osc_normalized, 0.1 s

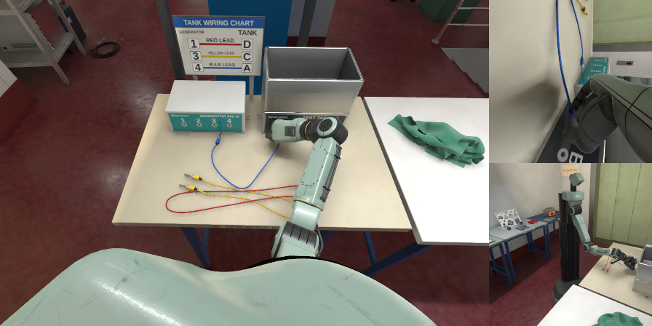R 675 336 47, 61 43 -66, -62 78 -7, 0, tips 22 46 128, 24 76 130, 8 54 76, -14 51 68. Base. Head 39 55. Camera 86 45 742, 45 37 -81, 63 -78 0

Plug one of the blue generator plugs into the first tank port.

[0.004, 0.003, -0.001, 0.000, 0.000, 0.000, 1.00, 0.000, 0.000, 0.000, 0.000, 0.000, 0.000, 0.000, 0.000, 0.000, 0.000, 0.000, 0.000, 0.000, 0.000, 0.000, 0.000, 0.000]
